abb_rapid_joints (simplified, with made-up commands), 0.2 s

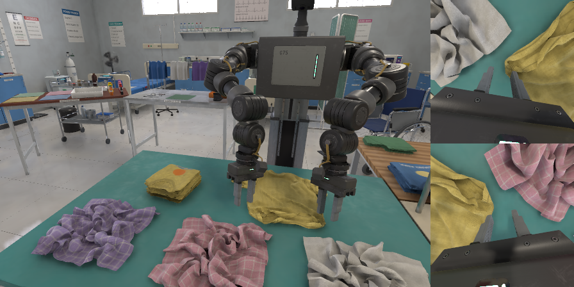R joints 83 7 -107 52 -65 -3 87, 674 -133 833, 19 0 -98, 75 -64 14, 41. L joints 82 4 -103 49 -67 -5 86, 673 109 834, 19 0 -98, -75 -64 -14, 37. Torso joints 749. Base. Camera 1306 -47 1277, -89 -25 -37, -27 96 0
T_ROB_R: MoveAbsJ [83.4,6.6,-106.6,52.3,-64.7,-2.7,87.5], v10, fine, tool0;
T_ROB_R: g_MoveTo 40.9;
T_ROB_L: MoveAbsJ [82.0,3.6,-102.9,48.6,-67.1,-5.1,86.3], v10, fine, tool0;
T_ROB_L: g_MoveTo 37.0;
Set_torso [749.4];
Set_base [0.0,0.0,0.0];

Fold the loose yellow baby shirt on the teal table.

T_ROB_R: MoveAbsJ [84.4,6.5,-106.3,52.0,-66.5,-1.6,87.4], v50, fine, tool0;
T_ROB_R: g_MoveTo 42.4;
T_ROB_L: MoveAbsJ [82.9,3.9,-102.4,48.8,-68.9,-4.2,86.7], v50, fine, tool0;
T_ROB_L: g_MoveTo 40.0;
